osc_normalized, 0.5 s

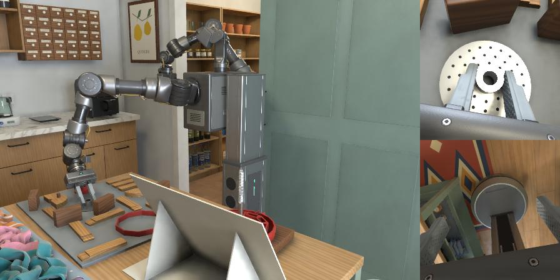R 456 -14 353, 0 0 -100, 0 -100 0, 110. L 74 714 32, -70 10 -71, 14 99 0, 32. Base. Camera -1149 1332 563, 67 -71 -22, -73 -69 0

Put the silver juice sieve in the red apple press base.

[0.000, 0.000, 0.000, 0.000, 0.000, 0.000, -1.00, -0.005, -0.003, 0.098, 0.000, 0.000, 0.000, 1.00, 0.000, 0.000, 0.000]
